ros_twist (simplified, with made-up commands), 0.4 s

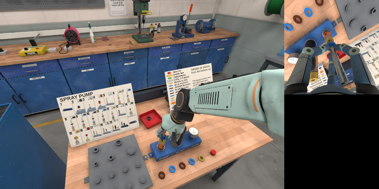R 406 120 162, 17 21 -96, 60 76 26, 17, tips 0 -16 147, 14 9 146, -15 9 146. Base. Camera 62 212 669, 78 2 -62, 3 -100 0

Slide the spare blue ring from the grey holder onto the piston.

twist: {linear: {x: -0.005, y: -0.012, z: -0.020}, angular: {x: 0.43, y: -0.35, z: 0.00}}
gripper: {position: 0.016}
thumb: {thumb_x: 0.000, thumb_y: 0.000, thumb_z: 0.000}
index: {index_x: 0.000, index_y: 0.000, index_z: 0.000}
middle: {middle_x: 0.003, middle_y: -0.002, middle_z: 0.000}
cmd_vel: {linear: {x: 0.000, y: 0.000}, angular: {z: 0.000}}
